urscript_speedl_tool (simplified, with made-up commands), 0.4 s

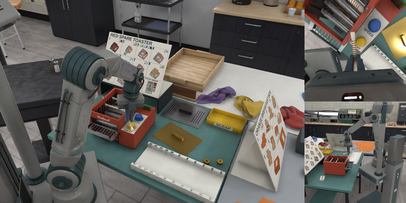R -104 719 880, -12 99 -5, 95 13 30, 9. Base. Camera 913, 0 58 82, 100 0 0

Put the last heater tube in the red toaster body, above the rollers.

speedl(in_tool([0.104, -0.059, -0.018, -0.12, -0.06, -0.68]), a=5)
rq_move(241)
set_base([0.000, 0.000, 0.000])
